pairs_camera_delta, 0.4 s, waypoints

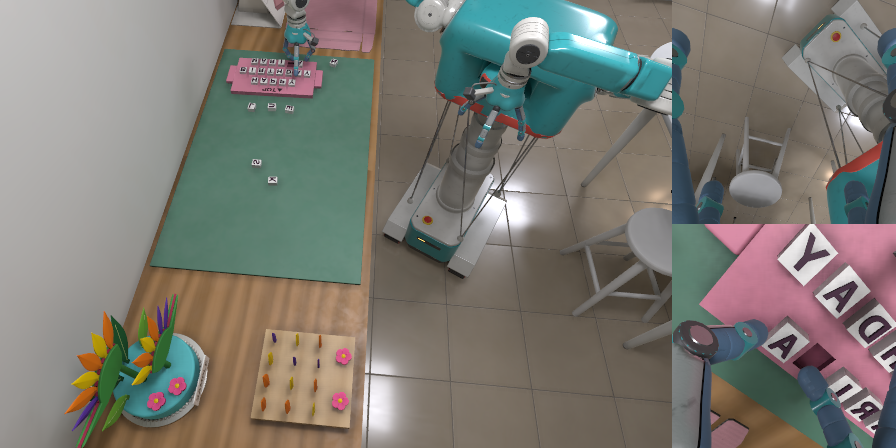R -124 -563 1411, -1 52 85, -100 -6 3, 31, tips 0 -22 123, 95 0 110, 0 22 123, -93 0 112. L 362 -235 973, -2 51 86, -85 -46 26, 126, tips 0 73 123, 73 0 123, 0 -73 123, -73 0 123. Base. Camera 983, 2 -51 -86

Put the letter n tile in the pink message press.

R: position x=+26 y=-8 z=-1 rotation rx=-0.4 ry=+13.3 rz=+22.0 grip=+4 thumb thumb_x=+0 thumb_y=-1 thumb_z=+0 index index_x=+1 index_y=+0 index_z=-1 middle middle_x=+0 middle_y=+2 middle_z=+0 ring ring_x=-4 ring_y=+0 ring_z=-3 | L: position x=+0 y=+0 z=+0 | base forward=+0 left=+0 turn_left=+0.0
